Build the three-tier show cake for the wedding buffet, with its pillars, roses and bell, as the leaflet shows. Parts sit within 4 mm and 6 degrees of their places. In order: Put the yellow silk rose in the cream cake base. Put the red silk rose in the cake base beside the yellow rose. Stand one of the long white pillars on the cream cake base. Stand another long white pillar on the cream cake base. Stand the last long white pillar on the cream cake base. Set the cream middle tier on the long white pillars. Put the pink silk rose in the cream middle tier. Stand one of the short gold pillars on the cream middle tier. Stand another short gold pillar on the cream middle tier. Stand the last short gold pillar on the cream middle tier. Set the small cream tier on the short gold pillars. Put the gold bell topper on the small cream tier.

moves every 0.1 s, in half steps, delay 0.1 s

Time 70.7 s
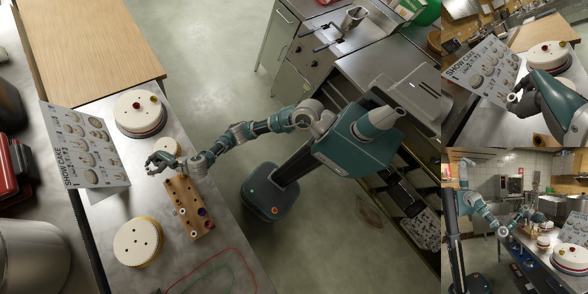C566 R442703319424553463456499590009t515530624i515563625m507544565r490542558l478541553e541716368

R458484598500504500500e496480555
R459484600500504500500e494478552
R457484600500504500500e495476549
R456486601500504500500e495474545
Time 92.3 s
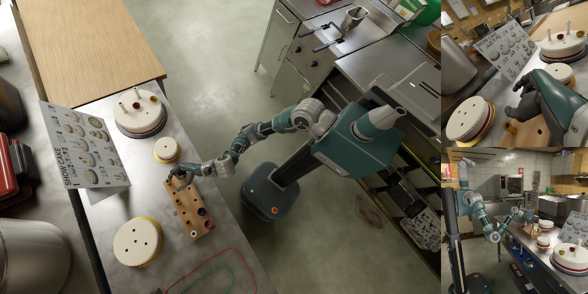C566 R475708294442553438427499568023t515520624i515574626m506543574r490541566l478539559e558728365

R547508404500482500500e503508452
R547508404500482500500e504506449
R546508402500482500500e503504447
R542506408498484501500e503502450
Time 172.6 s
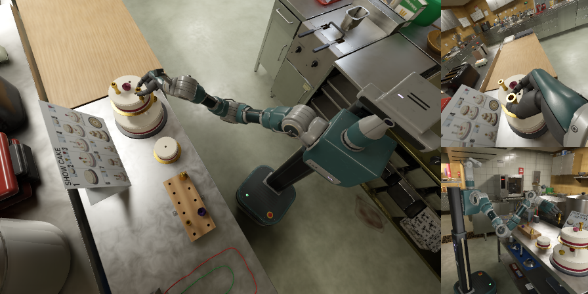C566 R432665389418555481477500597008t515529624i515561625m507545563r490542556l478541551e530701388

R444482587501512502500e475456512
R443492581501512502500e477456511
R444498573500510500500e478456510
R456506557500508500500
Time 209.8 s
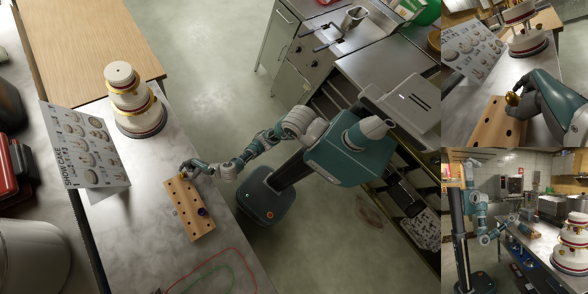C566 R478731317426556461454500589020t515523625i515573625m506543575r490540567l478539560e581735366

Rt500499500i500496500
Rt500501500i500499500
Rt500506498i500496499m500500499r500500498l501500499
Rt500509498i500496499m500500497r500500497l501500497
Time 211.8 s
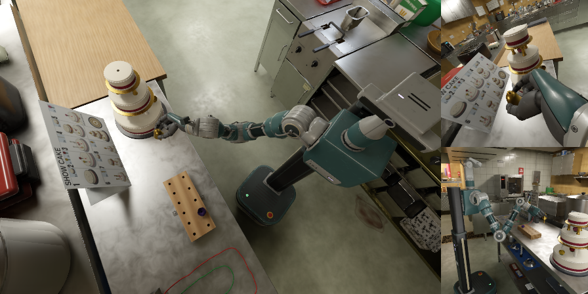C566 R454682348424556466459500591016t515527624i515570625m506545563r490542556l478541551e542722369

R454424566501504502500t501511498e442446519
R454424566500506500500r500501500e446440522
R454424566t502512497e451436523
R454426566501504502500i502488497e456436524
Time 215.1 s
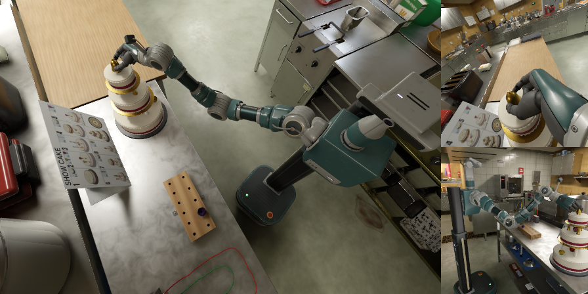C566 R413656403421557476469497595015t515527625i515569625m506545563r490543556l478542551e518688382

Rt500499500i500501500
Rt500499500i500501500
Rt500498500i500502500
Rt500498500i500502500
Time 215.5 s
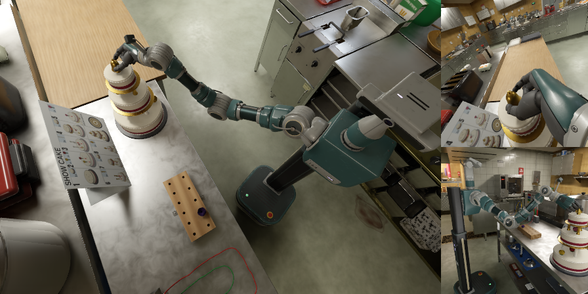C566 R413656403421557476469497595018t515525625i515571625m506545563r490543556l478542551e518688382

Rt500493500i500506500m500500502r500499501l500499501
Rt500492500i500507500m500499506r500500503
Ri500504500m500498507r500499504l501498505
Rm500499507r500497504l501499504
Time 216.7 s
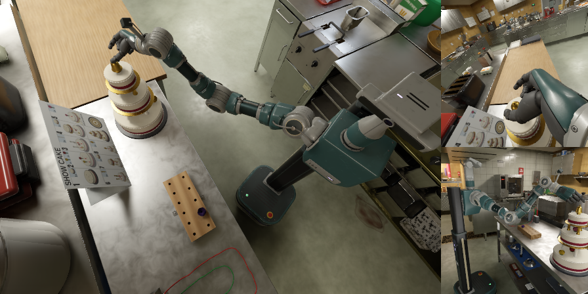C566 R416642404421557476469497595040t515510625i515584625m506544574r490540566l478539560e516678386

R572486521
R583490524
R588490526
R586492525
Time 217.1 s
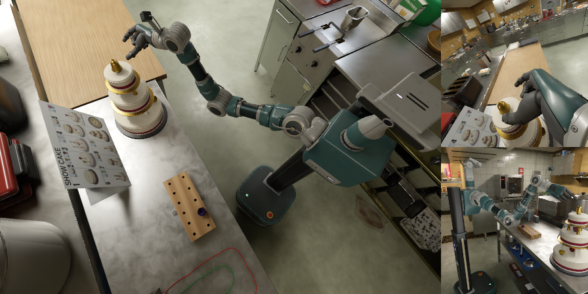C566 R430639409421556476469497595048t515504625i515589625m506544574r490540566l478539560e518684385

R578494524
R561494517e509510505
R543496510
R523498507
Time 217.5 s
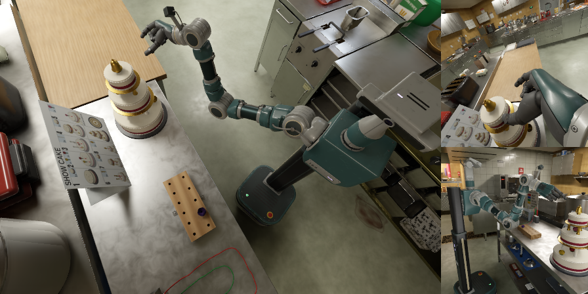C566 R445638413421556477469497595048t515504625i515589625m506544574r490540566l478539560e519688384

hold
hold
hold
hold
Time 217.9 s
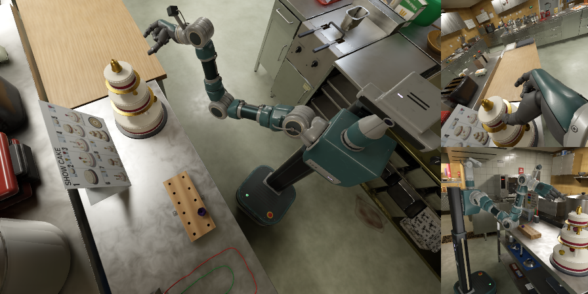C566 R446638414421556476469497595048t515504625i515589625m506544574r490540566l478539560e520688385

hold
hold
hold
hold
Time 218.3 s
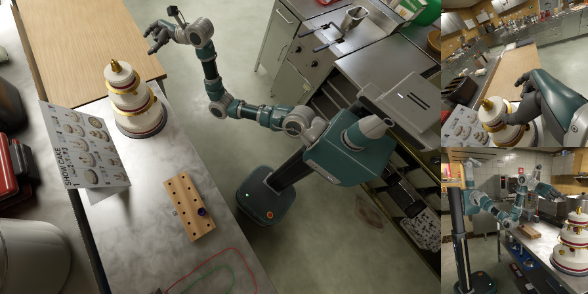C566 R446638414421556476469497595048t515504625i515589625m506544574r490540566l478539560e520688385

hold
hold
hold
hold
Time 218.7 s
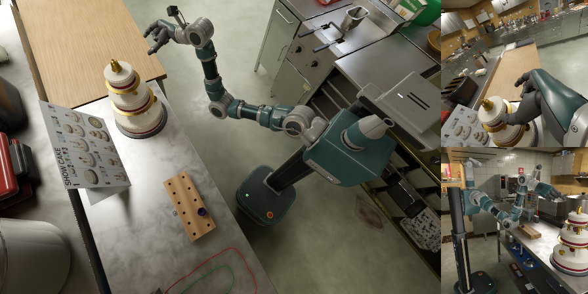C566 R446638414421556476469497595048t515504625i515589625m506544574r490540566l478539560e520688385

done
